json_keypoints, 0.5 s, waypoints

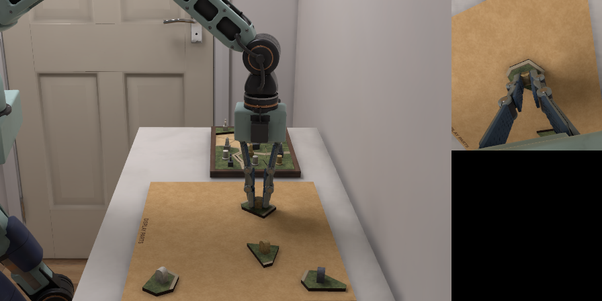R 586 -208 42, 0 0 -100, 97 -26 0, 15. Base. Camera 331 -1270 553, 16 92 -36, 99 -17 1
{"arm": {"points": [585.2, -208.5, 161.5, 568.8, -204.0, 41.5, 602.4, -212.9, 41.6]}, "base": [0.0, 0.0, 0.000]}

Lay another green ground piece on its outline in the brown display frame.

{"arm": {"points": [591.5, -134.4, 212.6, 578.8, -126.6, 92.6, 604.2, -141.8, 92.6]}, "base": [-0.1, -0.2, 0.000]}
